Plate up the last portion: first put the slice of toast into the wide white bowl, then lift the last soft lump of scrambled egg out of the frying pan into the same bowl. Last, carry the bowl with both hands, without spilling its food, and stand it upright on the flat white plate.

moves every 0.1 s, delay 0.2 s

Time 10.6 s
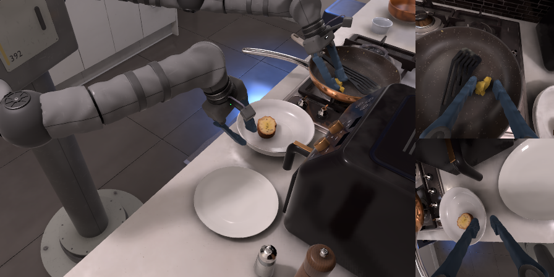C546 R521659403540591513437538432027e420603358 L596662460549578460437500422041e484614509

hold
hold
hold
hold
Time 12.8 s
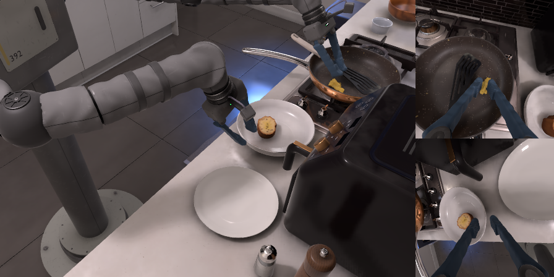C546 R521659403540591513437538432027e420603358 L594652461549578460437500422013e484612515

L498500499500500500525
L497500498
L496500498
L496500499
L497500499
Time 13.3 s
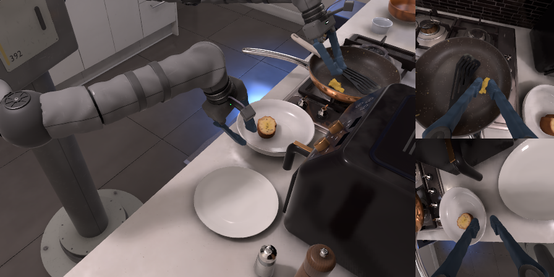C546 R521659403540591513437538432027e420603358 L594651461549578460437500422013e484612515

hold
hold
hold
hold
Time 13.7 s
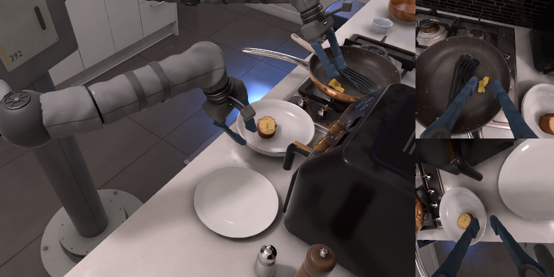C546 R521659403540591513437538432027e420603358 L593651461549578460437500422038e484613517

hold
L504509498
L507517496
L508524495
L507524496
L504521498
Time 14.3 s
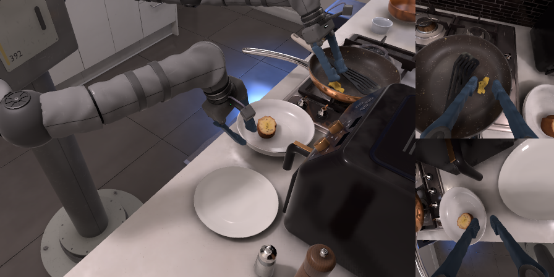C546 R521659403540591513437538432027e420603358 L594655460549578460437500422038e484613515

L503517499
L501511499
hold
L500502500
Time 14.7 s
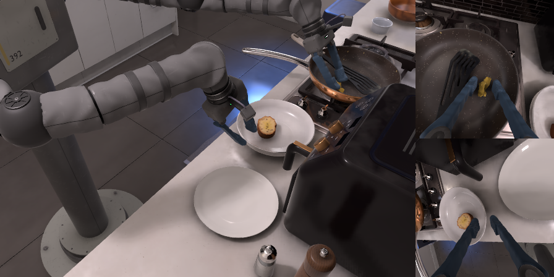C546 R521659403540591513437538432027e420603358 L595661459549578460437500422038e484614510

L500500501500500500479
hold
L500500500
hold
hold
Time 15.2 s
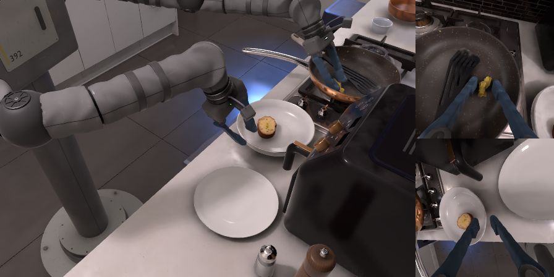C546 R521659403540591513437538432027e420603358 L595662459549578460437500422038e484615510

hold
hold
hold
L500500500500500500496
hold
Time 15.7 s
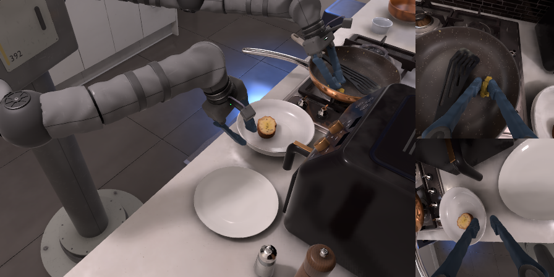C546 R521659403540591513437538432027e420603358 L595662459549578460437500422017e484615509

L500500500500500500497
hold
hold
hold
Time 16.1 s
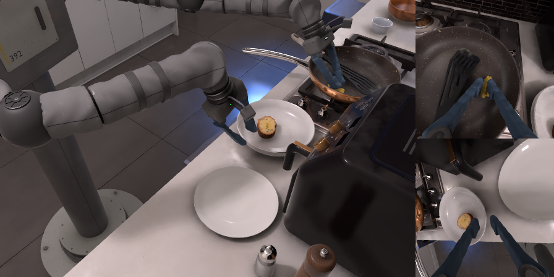C546 R521659403540591513437538432027e420603358 L595662459549578460437500422010e484614509

L499495501
L498488502
L497478503
L496471504
L496470503
L496474503
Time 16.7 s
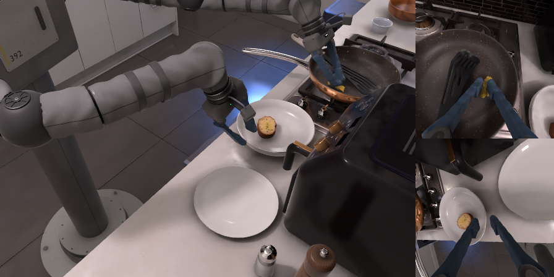C546 R521659403540591513437538432027e420603358 L595659459549578460437500422010e484614512

L497484502
L499493501
hold
hold
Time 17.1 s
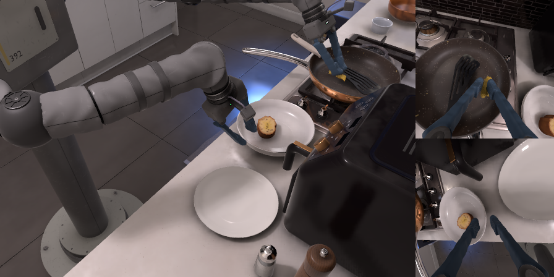C546 R521659403540591513437538432027e420603358 L594650460549577460437500422010e484611515

hold
L495494495
L490489490501499501500
L479485479503499504500
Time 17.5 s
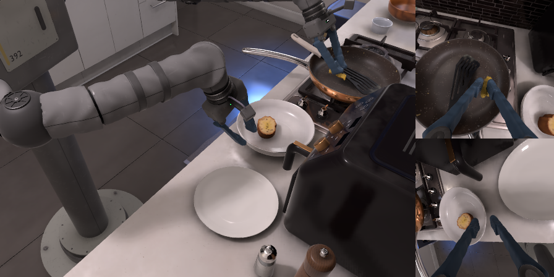C546 R521659403540591513437538432027e420603358 L594650460549578460437500422010e484611515

L470485470505498507500
L461489461506497510500
L456494457508497511500
L454499456508496512500
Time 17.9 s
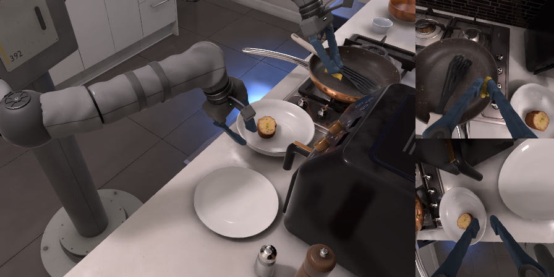C546 R521659403540591513437538432027e420603358 L587645453546581463438500421010e484609516

L453503455509496512500
L453509455509496512500e499492463
L455517457509496512500
L458528460509496512500e496496458
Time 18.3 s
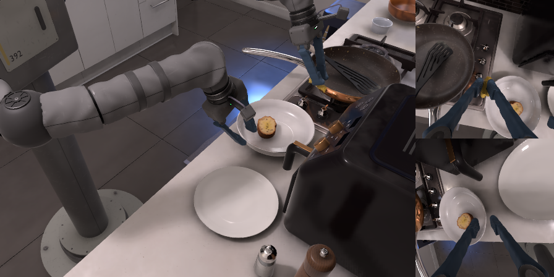C546 R521659403540591513437538432027e420603358 L571645438536589473442499418010e485605509

L464538466508496512500
L471548473507497510500
L478552480505498507500
L486549488
